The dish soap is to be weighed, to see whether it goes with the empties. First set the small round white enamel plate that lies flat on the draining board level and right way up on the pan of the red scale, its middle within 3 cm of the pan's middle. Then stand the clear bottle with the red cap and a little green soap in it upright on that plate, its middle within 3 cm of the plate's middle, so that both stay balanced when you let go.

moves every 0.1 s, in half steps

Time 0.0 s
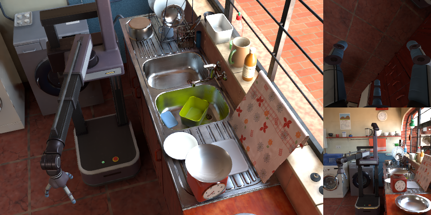C547 R368881473500600500596500526142t500418647i571541647m429541647e368820498

Rt500501500i499499500m501499500
Ri498499500m502499500
Rt500520506
Rt500525507i497499500m503499500
Rt500525506i497499500m503499500
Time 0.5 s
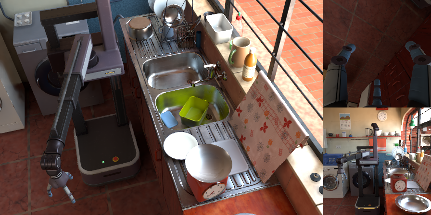C547 R368881473500600500596500527129t500439653i567539647m433539647e368820498

Rt500526503i498499500m502499500
Rt500526501
Rt500526499
Rt500527496
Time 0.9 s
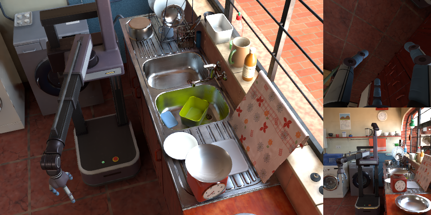C547 R368881473500600500596500527108t500467654i566538647m434538647e368820498

Rt500527493
Rt500527490
Rt500521489
Rt500514489
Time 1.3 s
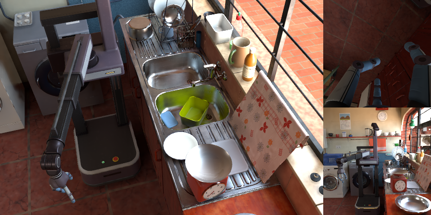C547 R368881473500600500596500527087t500502642i566538647m434538647e368820498

Rt500509491
hold
R504500501500502498500
R519500507501512494500
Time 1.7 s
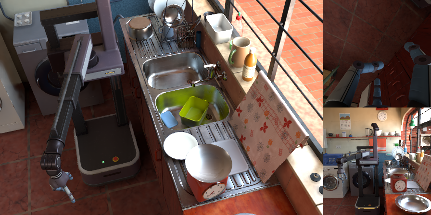C547 R368881473500600500597500526091t500509635i566538647m434538647e368820498

R539500514502524489500
R562498520505538483500
R579496523506548477500
R594494526507558472500
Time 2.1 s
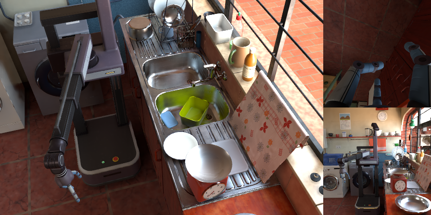C547 R376881476508600501599492510092t500509635i566538647m434538647e371820500

R604490529511564470500
R611486530513568467500
R611484532517568467500
R609480532521568466500
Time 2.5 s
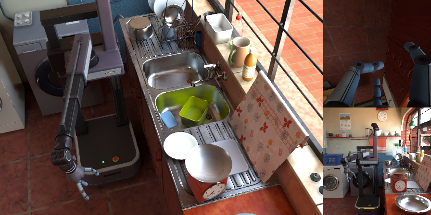C547 R394879480525597501593476474092t500509635i566538647m434538647e377820505

R609476534525566467500
R610474536529564467500
R606472538533564468500
R604468541535562468500
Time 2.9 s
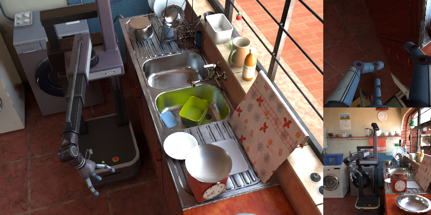C547 R414875487545589503569468435092t500509635i566538647m434538647e383820509

R603466543539560469500
R601462543541558469500
R597460544546556470500
R595456546547554469500
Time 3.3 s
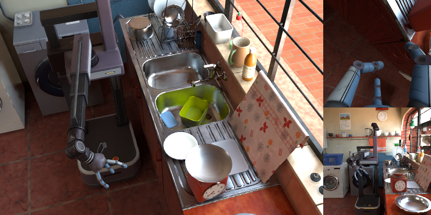C547 R430869494560580505539476411092t500509635i566538647m434538647e389820515

R593454547552552471500
R590452549554550470500
R588450552556548472500
R585448554558544474500
